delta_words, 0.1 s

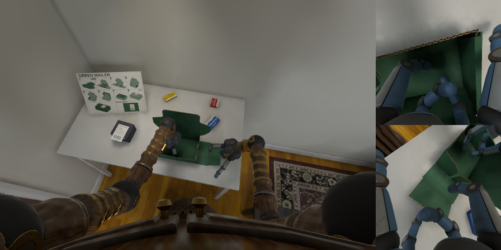R 177 1072 387, -58 80 10, 18 0 98, 101, tips 0 -146 157, 45 0 179, 0 -26 114, -67 0 179. L -106 1116 454, 0 100 0, -94 0 -34, 101, tips 0 146 157, 38 0 179, 0 25 113, -22 0 179. Base. Camera 1140, 0 88 48, 100 0 0

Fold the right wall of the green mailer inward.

R left 19 down 10 away 4 tipleft 1t500500500i500500500m500500499r500500500 L down 9 tipaway 0 open 1t500500499i500500500m500499500r500500500 B500500500
